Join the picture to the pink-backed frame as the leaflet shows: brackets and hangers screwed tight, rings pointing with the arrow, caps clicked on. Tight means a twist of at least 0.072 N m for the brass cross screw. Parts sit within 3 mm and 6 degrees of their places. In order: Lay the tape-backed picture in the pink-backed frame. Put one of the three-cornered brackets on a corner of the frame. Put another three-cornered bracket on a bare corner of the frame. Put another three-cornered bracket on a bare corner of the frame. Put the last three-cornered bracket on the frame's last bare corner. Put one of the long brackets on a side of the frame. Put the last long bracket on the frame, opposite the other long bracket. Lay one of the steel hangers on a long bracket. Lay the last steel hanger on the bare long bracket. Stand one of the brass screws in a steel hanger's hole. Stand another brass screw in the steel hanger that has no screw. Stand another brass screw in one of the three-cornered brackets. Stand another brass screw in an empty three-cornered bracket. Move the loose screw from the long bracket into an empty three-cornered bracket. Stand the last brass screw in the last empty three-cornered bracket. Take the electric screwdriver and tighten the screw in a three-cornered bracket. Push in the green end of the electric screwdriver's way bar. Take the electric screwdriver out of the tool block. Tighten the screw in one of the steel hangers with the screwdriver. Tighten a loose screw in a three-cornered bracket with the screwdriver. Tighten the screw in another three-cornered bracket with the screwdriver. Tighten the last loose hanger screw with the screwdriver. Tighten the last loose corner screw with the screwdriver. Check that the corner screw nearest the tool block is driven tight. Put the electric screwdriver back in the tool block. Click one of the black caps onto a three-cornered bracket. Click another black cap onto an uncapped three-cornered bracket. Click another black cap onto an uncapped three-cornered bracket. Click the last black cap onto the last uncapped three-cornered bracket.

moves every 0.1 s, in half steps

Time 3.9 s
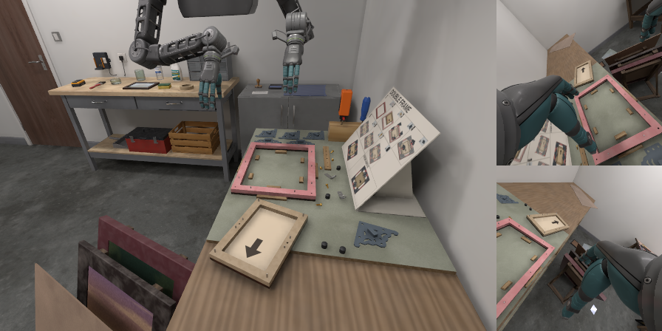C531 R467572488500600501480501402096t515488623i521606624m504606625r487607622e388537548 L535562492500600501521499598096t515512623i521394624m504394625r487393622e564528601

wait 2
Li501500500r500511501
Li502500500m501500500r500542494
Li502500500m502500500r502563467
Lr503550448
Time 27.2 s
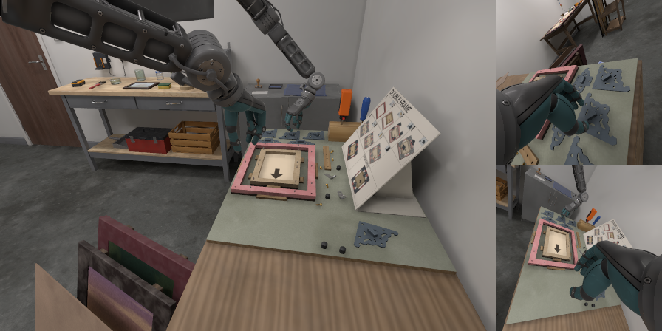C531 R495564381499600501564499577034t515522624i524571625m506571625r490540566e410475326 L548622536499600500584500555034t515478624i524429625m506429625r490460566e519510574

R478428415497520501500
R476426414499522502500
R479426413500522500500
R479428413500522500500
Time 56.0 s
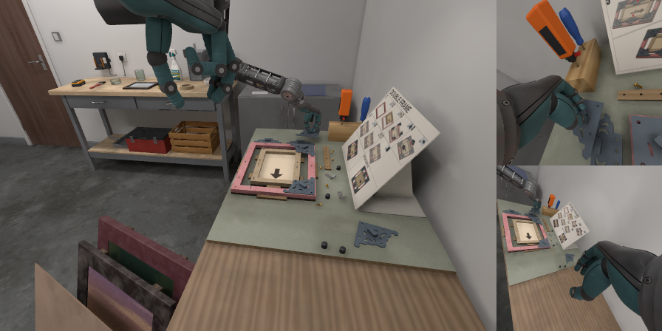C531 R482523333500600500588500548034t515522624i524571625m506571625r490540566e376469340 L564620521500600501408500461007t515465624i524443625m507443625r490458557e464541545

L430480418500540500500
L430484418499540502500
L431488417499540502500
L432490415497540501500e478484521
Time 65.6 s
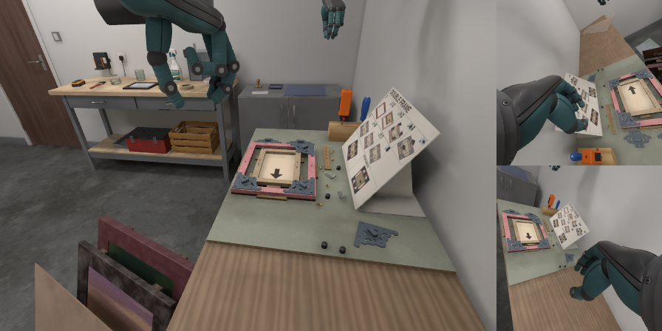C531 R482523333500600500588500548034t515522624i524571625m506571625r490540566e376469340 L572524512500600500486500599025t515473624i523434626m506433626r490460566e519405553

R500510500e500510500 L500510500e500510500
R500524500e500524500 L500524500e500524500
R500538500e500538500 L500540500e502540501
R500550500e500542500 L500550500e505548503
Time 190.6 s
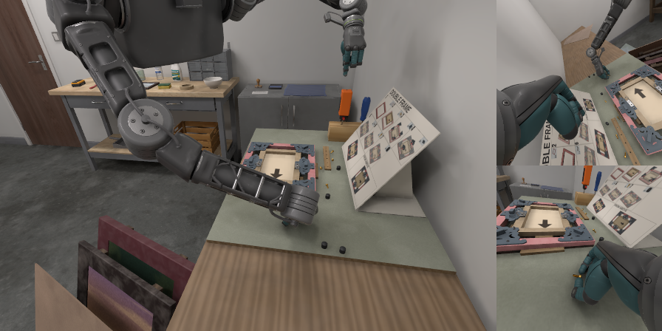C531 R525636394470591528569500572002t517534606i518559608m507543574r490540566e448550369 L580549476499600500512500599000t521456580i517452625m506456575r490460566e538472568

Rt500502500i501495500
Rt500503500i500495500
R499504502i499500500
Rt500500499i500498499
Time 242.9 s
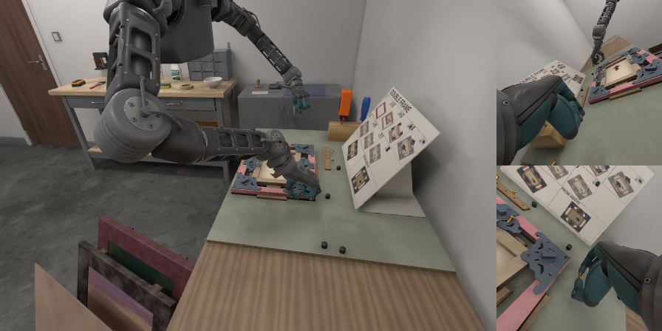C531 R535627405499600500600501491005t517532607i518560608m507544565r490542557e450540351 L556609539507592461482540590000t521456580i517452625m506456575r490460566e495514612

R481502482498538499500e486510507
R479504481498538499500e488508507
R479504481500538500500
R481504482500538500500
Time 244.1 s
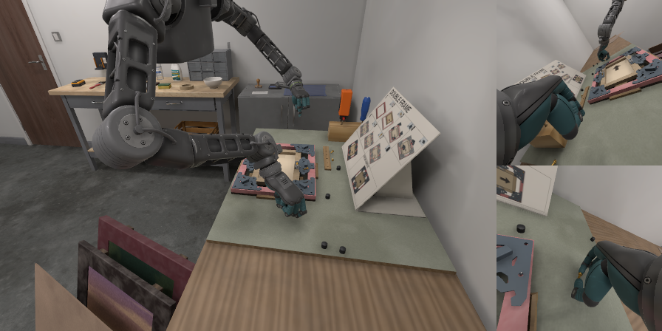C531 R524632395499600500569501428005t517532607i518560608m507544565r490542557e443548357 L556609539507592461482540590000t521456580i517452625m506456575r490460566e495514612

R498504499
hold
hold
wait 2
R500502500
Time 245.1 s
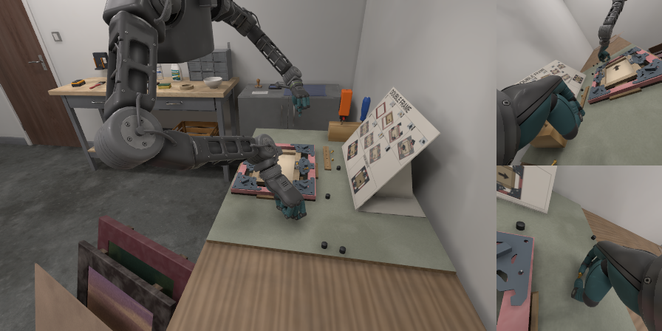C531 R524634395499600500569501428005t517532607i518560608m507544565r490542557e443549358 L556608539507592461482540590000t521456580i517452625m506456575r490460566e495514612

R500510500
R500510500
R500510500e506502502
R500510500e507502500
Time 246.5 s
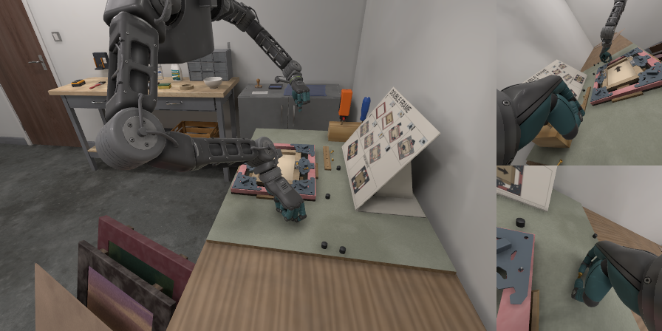C531 R524636395499600500569501428005t517532606i518561608m507544565r490542557e444550358 L556601540508593465480536591000t521456580i517452625m506456575r490460566e493509614

Rt500495502i499505500 L505396521518490505500
Rt500494501i499508500m500500503r500499503 L504390527520488506500
Rt500496500i499506500m500500506r500499505 L506390531522488507500
Rt500497499m500500506r500499506 L506392533522488507500
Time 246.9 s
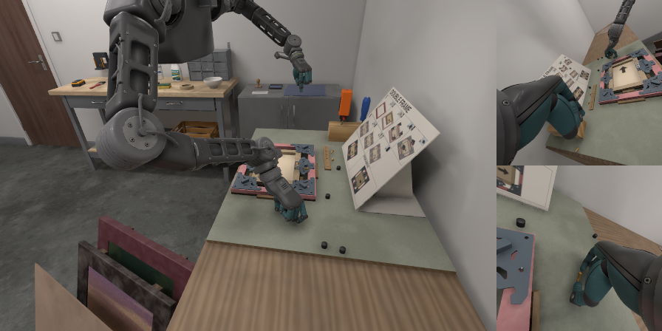C531 R524636395499600500569501428015t517526607i517568608m507544569r490541561e444550358 L557578547506598480471520593000t521456580i517452625m506456575r490460566e487489617

R501498498t500499499m499500506r500499505 L507394536522488507500
R501488498r500499504 L504396537520488509500e470412491
R500476500 L506398538520488509500
R500466500m500500501 L506410533517490507500
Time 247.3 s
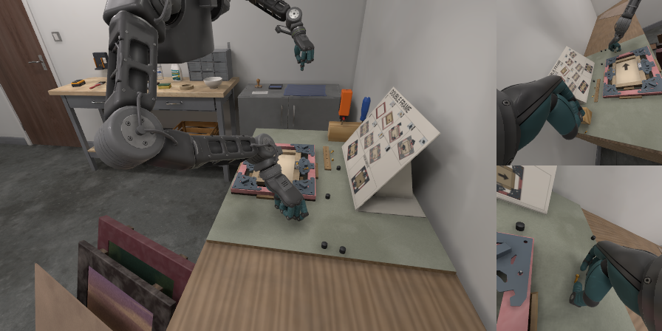C531 R524633395499600500569501428016t517525606i517569608m506544573r490540566e443549357 L558557555501600496462504593000t521456580i517452625m506456575r490460566e480471616

R500464500 L504428527511494505500
R499474502 L502460516505496503500
hold
hold
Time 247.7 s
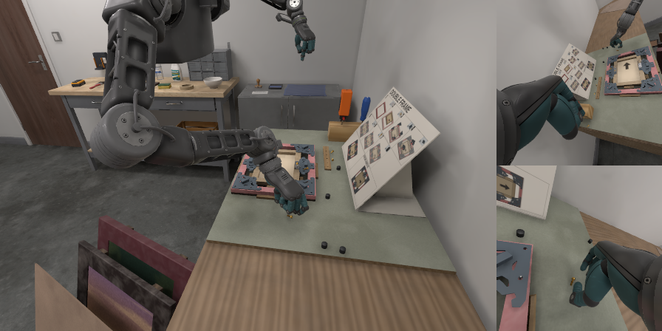C531 R524629395499600500569501428016t517525606i517569608m506544574r490540566e443547356 L558550558500600500460500592000t521456580i517452625m506456575r490460566e477465614

hold
hold
L500498500
R501490498e498492503 L500490500e503488499
R501474498e498476503 L500474500e503470499
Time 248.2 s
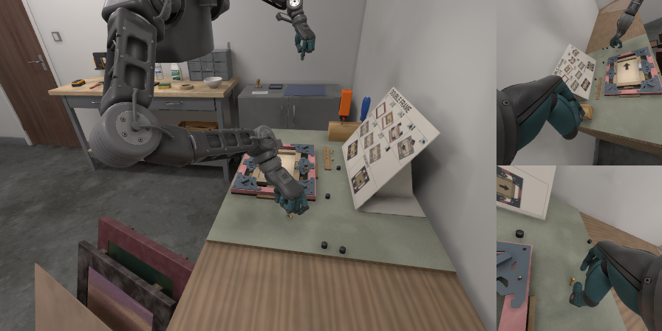C531 R524627395499600500569501428016t517525606i517569608m506544574r490540566e443547356 L558548558499600499460500592000t521456580i517452625m506456575r490460566e477465614

R500458500e500460500 L500458500e501458498
R500452500e501456498 L500452500e498456499
R500452500e501456498 L500452500e500458500
R500462500e501460503 L500462500e502460501
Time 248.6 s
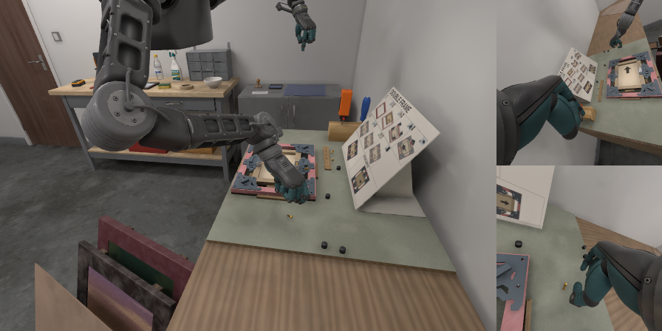C531 R524617395499600500569501428016t517525606i517569608m506544574r490540566e443538356 L558538558500600499460500592000t521456580i517452625m506456575r490460566e477456614

R499478502e502472504 L500478500e504474501
hold
hold
R501500498
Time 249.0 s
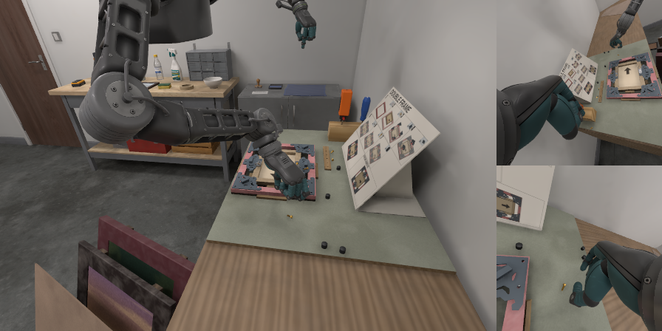C531 R524616395499600500569501428016t517525606i517569608m506544574r490540566e443534356 L558537558499600499460500592000t521456580i517452625m506456575r490460566e477452614

hold
Rt500502500i500497500
R509498497501494498500i500498499
R523498491502484497500t500501500
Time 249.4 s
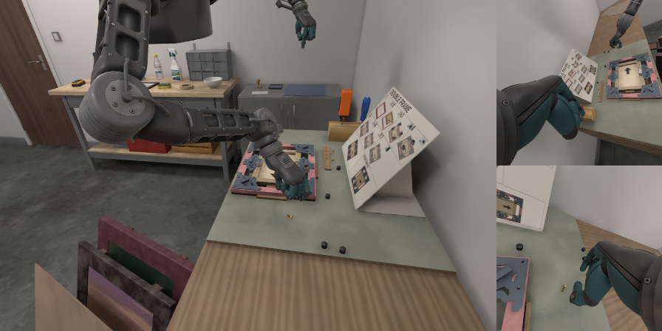C531 R526616394500600501571501430014t517527606i517567608m506544574r490540566e443534356 L558537558500600499460500592000t521456580i517452625m506456575r490460566e477452614

R533496486505474496500i500498499
R537496489506466495500t500503499i500496499m500500498r500501498
R537498489509462494500t501500500i500499500m500500499r500500499
R535498488509462494500t500501500i500499500m500500501r500500501
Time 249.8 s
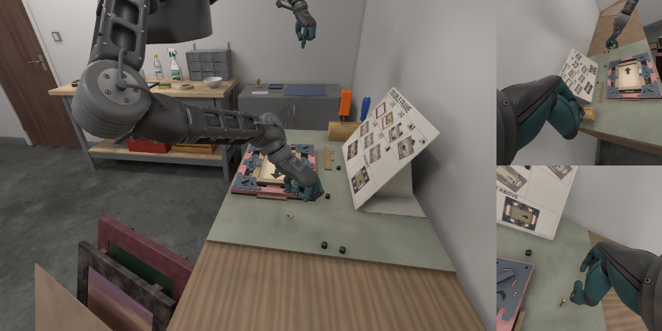C531 R533615392503600506586501449011t517528606i518565607m506544572r490540565e444529352 L558537558500600499460500592000t521456580i517452625m506456575r490460566e477452614

R535500485511462495500i500500501
R535502488511462495500i500499500m500500501r500500501
R533506486509462497500i500499500
R533508486509460497500t500502499i500498499
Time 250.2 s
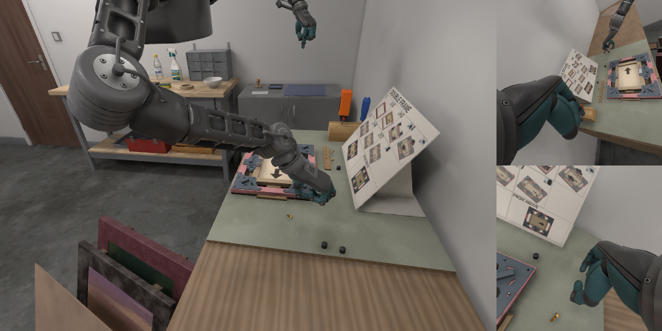C531 R540616389502599513597501475011t517528606i518565608m506543574r490540566e446524348 L558537558500600499460500592000t521456580i517452625m506456575r490460566e477452614

R529512486511460498500t501504499i501496499m500500497r500500497
R522518489513462499500t500501500i500500501m500500501r499500500
R510524492512464501500i500501501m500500501r500500501
R499528497510464500500
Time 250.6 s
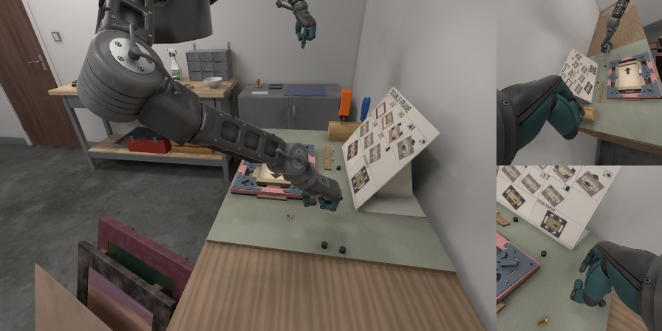C531 R544620388498598522600501502009t517530606i518564608m506543574r490540566e453520346 L558537558500600499460500592000t521456580i517452625m506456575r490460566e477452614

R493524500508470498500
R491516499507478500500
R490512508506484502500
R492508504504486501500
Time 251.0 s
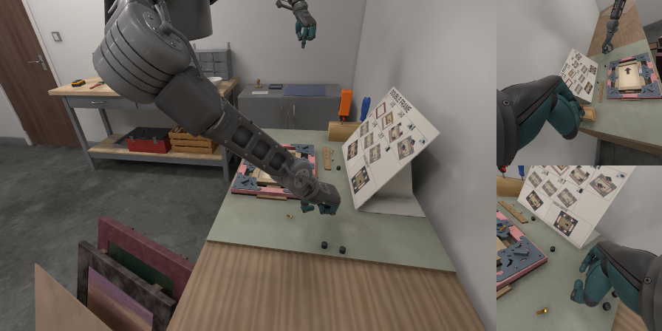C531 R542624388495596526598500517009t517530606i518565608m506543574r490540566e464512345 L558537558500600499460500592000t521456580i517452625m506456575r490460566e477452614

R488512507503486502500
R489510498503486502500
R484514499505478503500e587456528
R476518500507470504500e574474533
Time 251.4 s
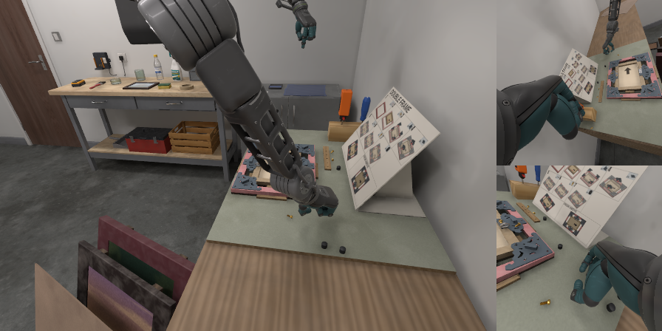C531 R540626388491596528595500531009t517530606i518565608m506543574r490540566e481502348 L558537558500600499460500592000t521456580i517452625m506456575r490460566e477452614

R471522504508464506500e554496532
R471522507508462506500e531512526
R467522509508460506500e523522523
R467520509510462507500e520526523
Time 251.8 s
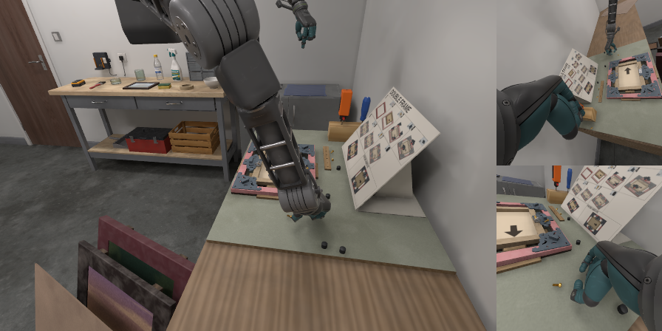C531 R533630390480593530583500555009t517530606i518565608m506543574r490540566e489504354 L558537558500600499460500592000t521456580i517452625m506456575r490460566e477452614

R468520508507466507500e513526521
R471516507505472506500e508522517
R481512506502484504500
R493506503502494501500
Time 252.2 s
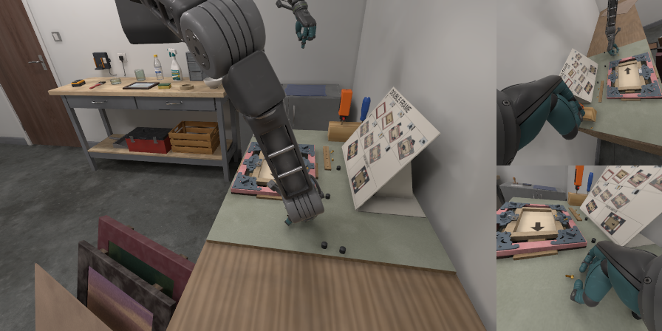C531 R528633391472591529573501568009t517530606i518565608m506543574r490540566e491508357 L558537558500600499460500592000t521456580i517452625m506456575r490460566e477452614

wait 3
R500500500
R498500503500498500500
R497502505e495504497
R496502507500496500500e492506494
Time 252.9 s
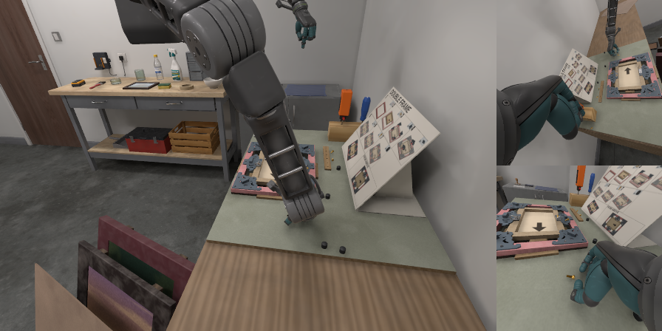C531 R528633392472591529572500569009t517530606i518565608m506543574r490540566e491508357 L558537558500600499460500592000t521456580i517452625m506456575r490460566e477452614

R493502507500496500500e493506496
R494502508500496500500e494504498 L500500500
R494504508e494506498
R494504505500498500500e492506497
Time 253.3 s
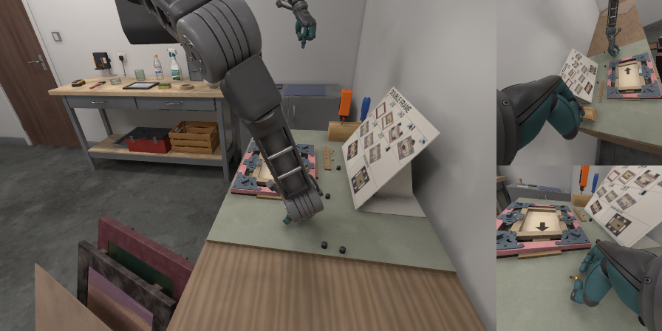C531 R526634393471591528571501571009t517530606i518565608m506543574r490540566e489510357 L558537558500600499460500592000t521456580i517452625m506456575r490460566e477452614

R494504505500496500500e494508498
R498506503e493510500
R499508502
R499508502
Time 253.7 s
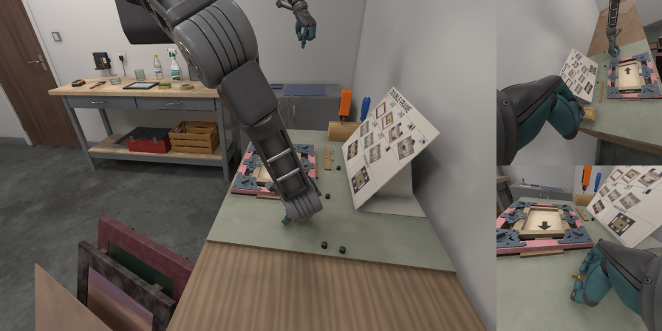C531 R526635394470591528569501572009t517530606i518565608m506543574r490540566e488511356 L558537558500600499460500592000t521456580i517452625m506456575r490460566e477452614

R500508500
R500508500e490512500
R500508500e487514498
R498506499
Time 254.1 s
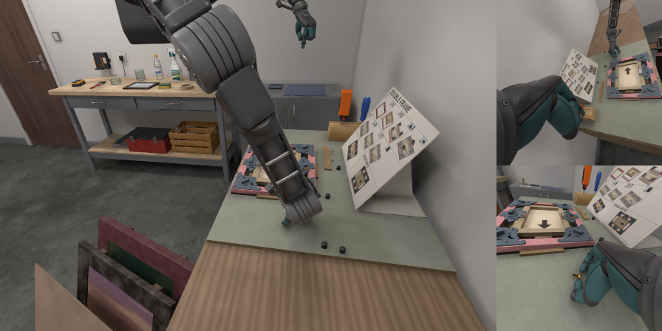C531 R526636394470591528569500572009t517530606i518564608m506543574r490540566e487513357 L558537558500600499460500592000t521456580i517452625m506456575r490460566e477452614

R498500499
hold
Ri499500500
hold
R500500500
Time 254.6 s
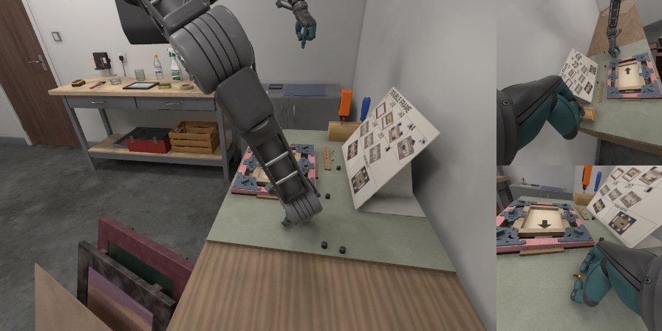C531 R526636394470591528569501572009t517530606i518565608m506543574r490540566e486513356 L558537558500600499460500592000t521456580i517452625m506456575r490460566e477452614

hold
Rt500505500i500495500
hold
Ri500495500
Ri500495500
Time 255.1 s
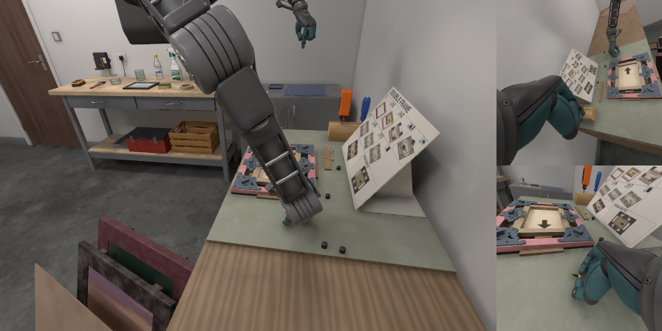C531 R526636394470591528569501572002t517534606i518560608m506543574r490540566e486513356 L558537558500600499460500592000t521456580i517452625m506456575r490460566e477452614

Ri501495500
Rt500501501i501495500
Rt500502501i501495500
Rt500501500i500500499
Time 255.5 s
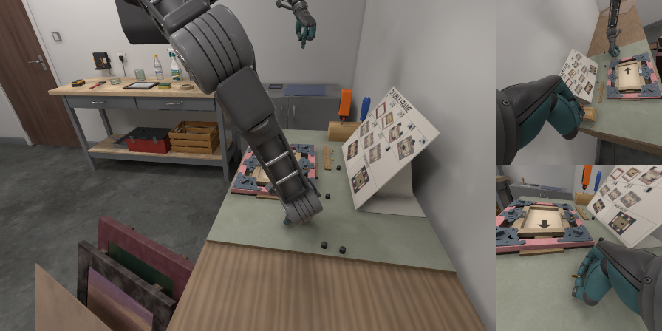C531 R526636394470591528569501572000t517535607i519555609m506543574r490540566e486513356 L558537558500600499460500592000t521456580i517452625m506456575r490460566e477452614

R499502502t500501498i500498498r500500499
Rt500503498i500497498m500500497r500500497
Rt501502498
R500502500m500500497r500500497
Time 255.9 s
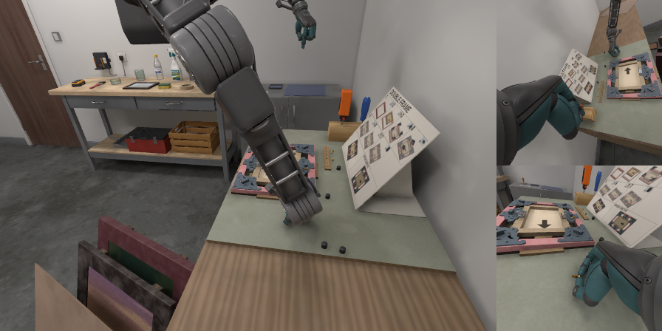C531 R526636394470591528569501572000t517535605i519555607m506543571r490540563e486513356 L558537558500600499460500592000t521456580i517452625m506456575r490460566e477452614

Rt500501500i500498500m500500497r500500497
R497504501m500500497
Rt500502500r500501498
R497502501
Ri500498499
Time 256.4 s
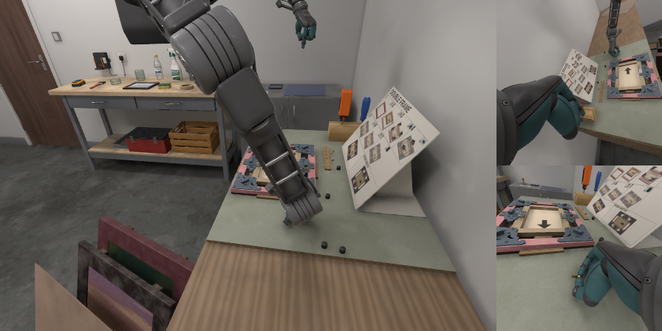C531 R526636394470591528569501572000t517535606i519554608m506543568r490541560e486514356 L558537558500600499460500592000t521456580i517452625m506456575r490460566e477452614

Rt501503499m500501499
Ri501497499m500501498r500501499
Rr500501498
Rm500500498
hold
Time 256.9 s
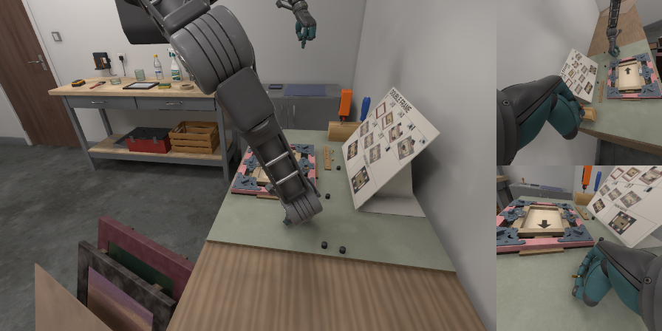C531 R526636394470591528569501572000t518535606i519554608m506544566r490542558e486514356 L558537558500600499460500592000t521456580i517452625m506456575r490460566e477452614

Rr500500499
R497504501
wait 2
R497496501 L499516480498506499500
R496490502 L499536456498512499500
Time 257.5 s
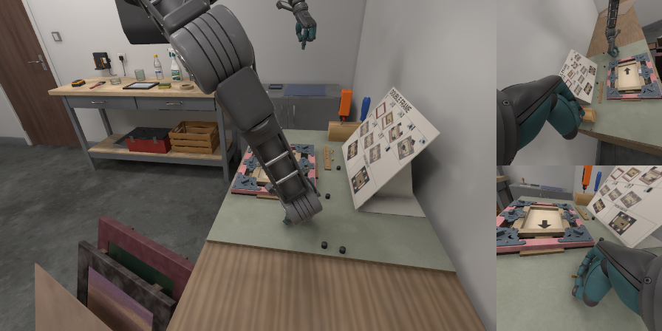C531 R525636394470591528569501572000t518535606i519554608m506544565r490542558e486513356 L558539555500600499463501593000t521456580i517452625m506456575r490460566e478453615

R498478503499500497500t500503499i500498499m500500499e484486482 L497554433496520499500
R499468509498500496500t500502499i500499499m500500501r500500501e475476473 L498560424492528497500
R494456523491500492500e473464465 L497566418489532498500
R490452539484500484500m500500502r500499502 L500568418491534499500
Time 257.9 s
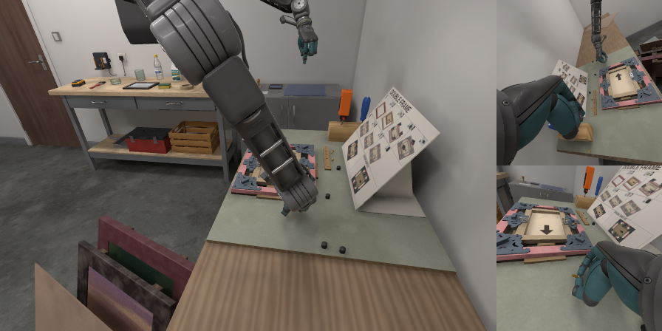C531 R525629398474594524569501572000t518535606i519554608m506544566r490542558e482508351 L558552539500600493482507598000t521456580i517452625m506456575r490460566e488471617

R485456555480498477500t500503499i500498499m500500502 L500568418491536499500
R481464567476498472500 L499568420491536499500
R478472575474498470500 L498568421491536499500
R477478576473498472500 L499568420491538499500
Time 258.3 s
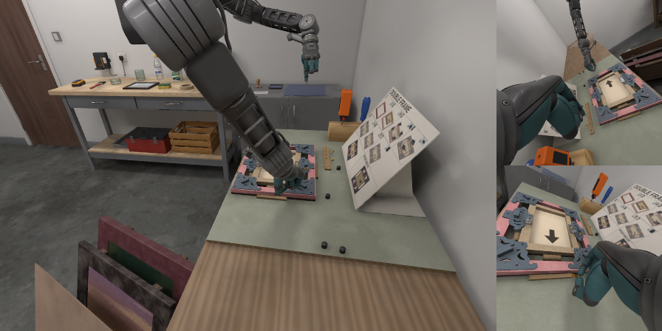C531 R521622411493600506568500573000t517536606i519554608m506544568r490541560e477502346 L557566523498599486508514599000t521456580i517452625m506456575r490460566e497502611

R478484575473498472500 L499570420490538500500
R477488576473500472500 L501570421492536502500
R477492576474500470500 L500572422492536502500
R477492576473498469500e496564527 L500572422492536502500
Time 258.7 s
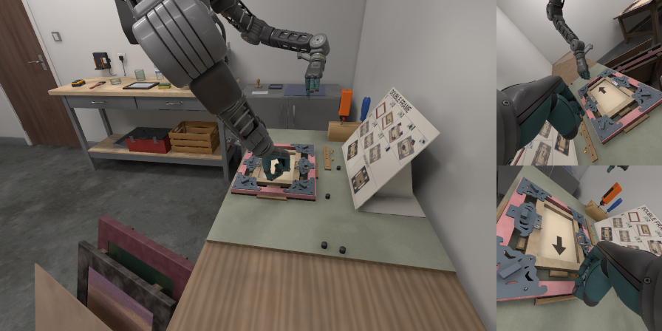C531 R518619426514598487568500574000t517536606i519554608m506544568r490541560e477508348 L557581506492598481533521592000t521456580i517452625m506456575r490460566e506523596

R477494576473498469500 L501572423492536504500
R476498575474500470500 L500572425492536504500
R479500577474500470500 L502574426492536504500
R477502576474500470500e526574576 L501578428493536503500
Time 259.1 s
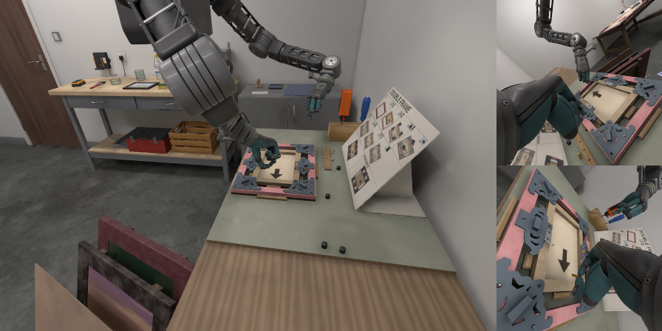C531 R513619441534589469567500574000t517536606i519554608m506544568r490541560e479523358 L557596490483596478555528579000t521456580i517452625m506456575r490460566e515535575

R476504575473498469500e524574586 L502580433495536504500
R477506574473498469500e516574593 L502582441495532504500
R477510576474500470500e506574601 L501574452495526504500
R477512576475500473500e498568603 L500562468498518503500
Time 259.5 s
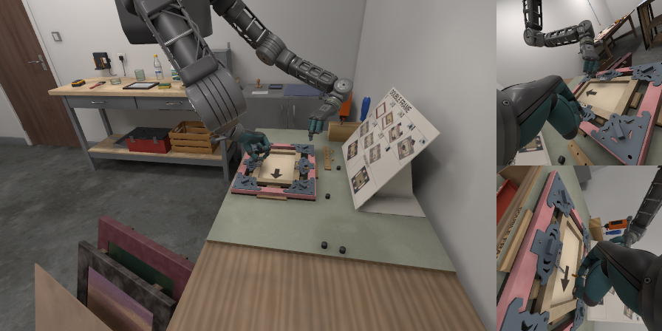C531 R509619456551573455566500575000t517536606i519554608m506544568r490541560e483539377 L557612478475594478569534564000t521456580i517452625m506456575r490460566e522539551

R478518567478500475500e493556596 L501536484
R485524555484498482500 L501516496501502498500
R488524535491498489500
R495518518
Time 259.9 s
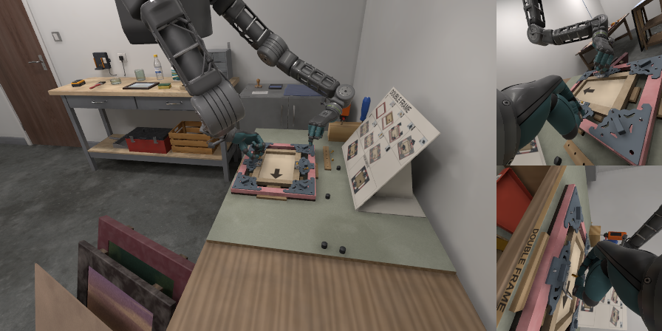C531 R507623466560561448566500575000t517536606i519554608m506544568r490541560e481548394 L557615477475594478571533562000t521456580i517452625m506456575r490460566e524539544

R499510504498500499500
hold
R500502500
hold
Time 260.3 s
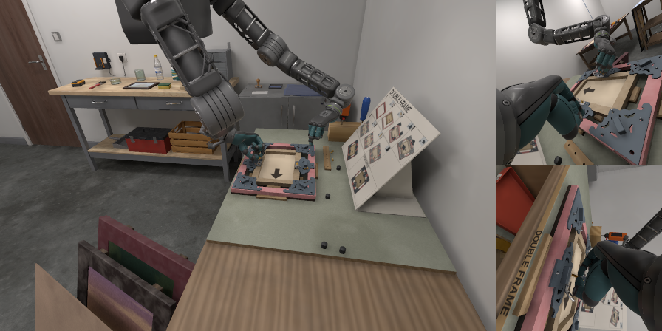C531 R507624466560561448566500575000t517536606i519554608m506544568r490541560e480549395 L557615477475594478571533562000t521456580i517452625m506456575r490460566e524539544

hold
hold
hold
R501500498
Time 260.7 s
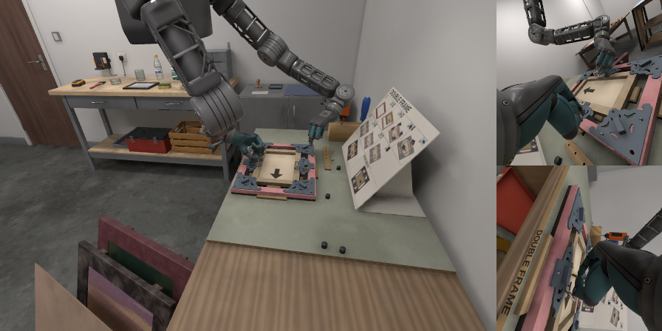C531 R507624466560561448566500575000t517536606i519554608m506544568r490541560e480549395 L557615477475594478571533562000t521456580i517452625m506456575r490460566e524539544

R502502497
R503504495
R502504497
R501506498
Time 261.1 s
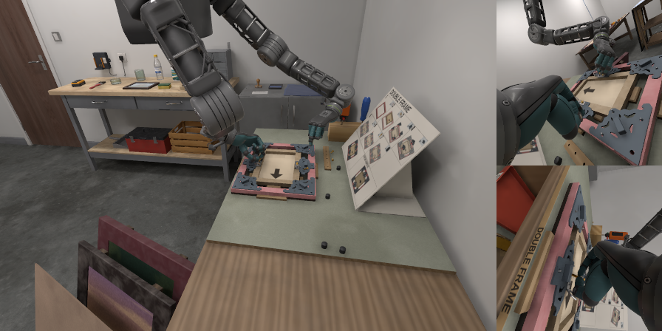C531 R507625465560561448566500575000t517536606i519554608m506544568r490541560e480549395 L557615477475594478571533562000t521456580i517452625m506456575r490460566e524539544

R500506500
R499504502
R499504502
hold
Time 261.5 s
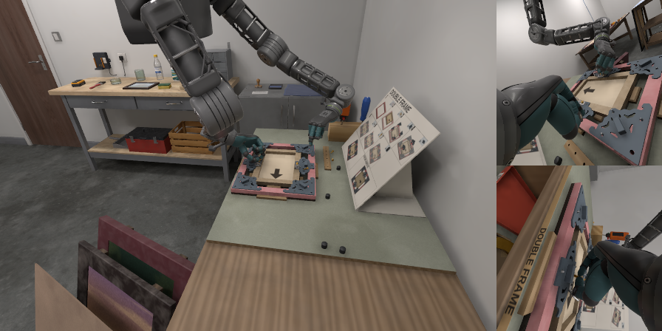C531 R507626466560561448566500575000t517536606i519554608m506544568r490541560e480549395 L557615477475594478571533562000t521456580i517452625m506456575r490460566e524539544

hold
hold
hold
hold
R499500497
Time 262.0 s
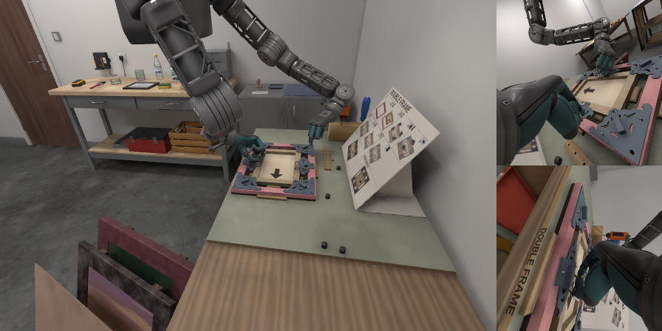C531 R507626466560561448566500575000t517536606i519554608m506544568r490541560e480549395 L557615477475594478571533562000t521456580i517452625m506456575r490460566e524539544

hold
hold
R500502500
hold
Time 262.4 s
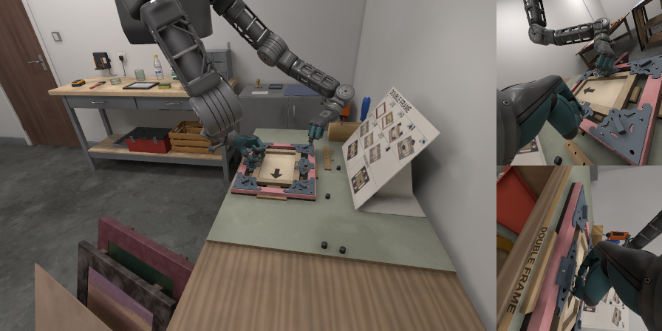C531 R507626465560561448566500575000t517536606i519554608m506544568r490541560e480549395 L557615477475594478571533562000t521456580i517452625m506456575r490460566e524539544

R500502500
R500502500
hold
hold
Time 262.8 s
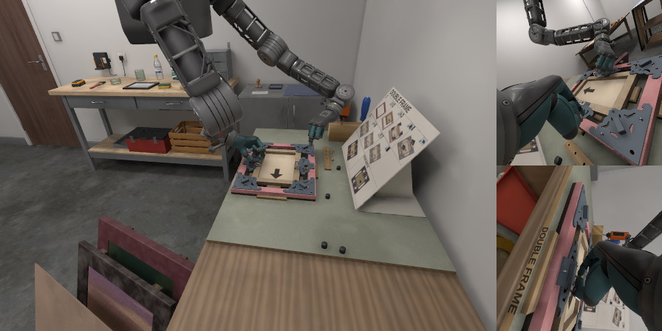C531 R507627465560561448566500575000t517536606i519554608m506544568r490541560e480549395 L557615477475594478571533562000t521456580i517452625m506456575r490460566e524539544

hold
hold
R499500502
hold
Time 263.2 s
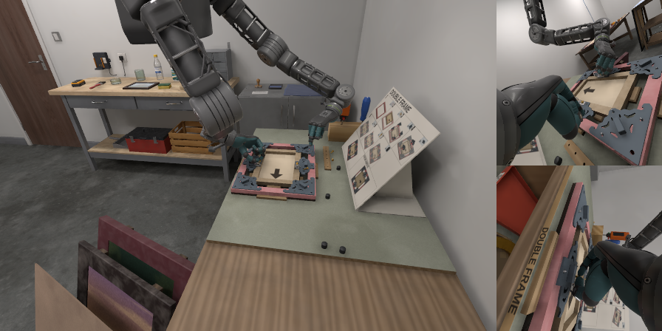C531 R507627465560561448566500575000t517536606i519555608m506544568r490541560e480549395 L557615477475594478571533562000t521456580i517452625m506456575r490460566e524539544

R498500503
R498500503
R498500503
R498500503
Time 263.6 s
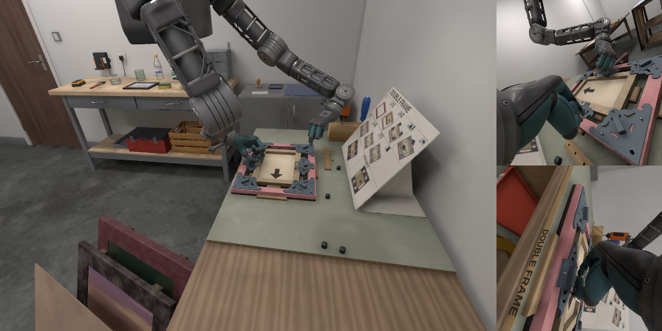C531 R507627466560561448566500575000t517536606i519555608m506544568r490541560e479549396 L557615477475594478571533562000t521456580i517452625m506456575r490460566e524539544

hold
hold
hold
hold
